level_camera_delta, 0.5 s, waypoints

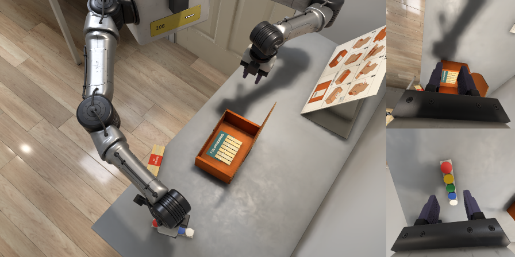R -8 957 188, 0 100 0, 25 0 97, 52. L 251 841 656, 0 100 0, 86 0 -51, 34. Base. Camera 1893, 5 88 47, 100 -6 0

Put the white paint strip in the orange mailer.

R502555497 L501500500501500500500 B500500500
